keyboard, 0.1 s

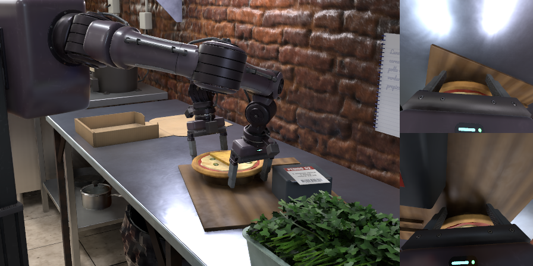R 128 484 1248, -11 97 22, -89 0 -46, 94. L 28 483 1429, 11 97 -21, 87 1 49, 94. Base. Camera 519, 0 27 96, 100 1 0

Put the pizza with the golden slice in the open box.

R> a1 r8 x1 L> r8 s1 x1
